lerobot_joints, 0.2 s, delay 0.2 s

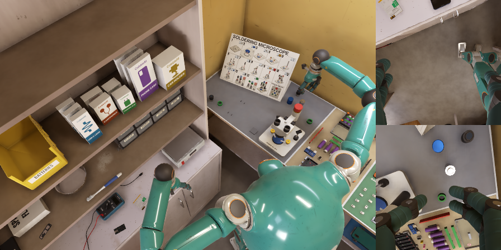R joints 91 79 -74 76 -79 93 -80, 511 -428 192, -1 1 -100, 14 -99 -1, 30, tips 0 -25 145, 12 23 146, -12 23 146. L joints 116 131 -97 138 -73 93 -61, 223 421 204, 0 0 -100, 0 -100 0, 126, tips 0 75 145, 12 -74 147, -12 -74 147. Torso joints 478. Base. Camera -198 390 1350, 54 -11 -84, -33 -94 -9
{"right_j1.pos": 90.6, "right_j2.pos": 79.3, "right_j3.pos": -73.8, "right_j4.pos": 76.5, "right_j5.pos": -78.8, "right_j6.pos": 93.0, "right_j7.pos": -80.4, "right_grip.pos": 24, "right_thumb_x.pos": 0.0, "right_thumb_y.pos": -24.7, "right_thumb_z.pos": 144.7, "right_index_x.pos": 11.5, "right_index_y.pos": 22.5, "right_index_z.pos": 145.7, "right_middle_x.pos": -11.5, "right_middle_y.pos": 22.5, "right_middle_z.pos": 146.2, "left_j1.pos": 115.9, "left_j2.pos": 130.8, "left_j3.pos": -96.8, "left_j4.pos": 137.7, "left_j5.pos": -72.8, "left_j6.pos": 92.8, "left_j7.pos": -60.7, "left_grip.pos": 100, "left_thumb_x.pos": 0.0, "left_thumb_y.pos": 75.1, "left_thumb_z.pos": 145.5, "left_index_x.pos": 11.5, "left_index_y.pos": -74.0, "left_index_z.pos": 146.6, "left_middle_x.pos": -11.5, "left_middle_y.pos": -74.0, "left_middle_z.pos": 146.6, "t1.pos": 478.2, "forward.pos": 0.0, "left.pos": 0.0, "turn_left.pos": 0.0}

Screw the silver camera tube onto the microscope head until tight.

{"right_j1.pos": 83.0, "right_j2.pos": 75.7, "right_j3.pos": -74.3, "right_j4.pos": 68.9, "right_j5.pos": -81.3, "right_j6.pos": 85.3, "right_j7.pos": -102.5, "right_grip.pos": 26, "right_thumb_x.pos": 0.0, "right_thumb_y.pos": -25.6, "right_thumb_z.pos": 144.9, "right_index_x.pos": 11.5, "right_index_y.pos": 24.9, "right_index_z.pos": 146.0, "right_middle_x.pos": -11.5, "right_middle_y.pos": 24.5, "right_middle_z.pos": 146.5, "left_j1.pos": 115.9, "left_j2.pos": 130.8, "left_j3.pos": -96.8, "left_j4.pos": 137.7, "left_j5.pos": -72.8, "left_j6.pos": 92.8, "left_j7.pos": -60.7, "left_grip.pos": 100, "left_thumb_x.pos": 0.0, "left_thumb_y.pos": 75.1, "left_thumb_z.pos": 145.4, "left_index_x.pos": 11.5, "left_index_y.pos": -74.0, "left_index_z.pos": 146.6, "left_middle_x.pos": -11.5, "left_middle_y.pos": -74.0, "left_middle_z.pos": 146.6, "t1.pos": 478.2, "forward.pos": -0.1, "left.pos": 0.0, "turn_left.pos": 0.0}
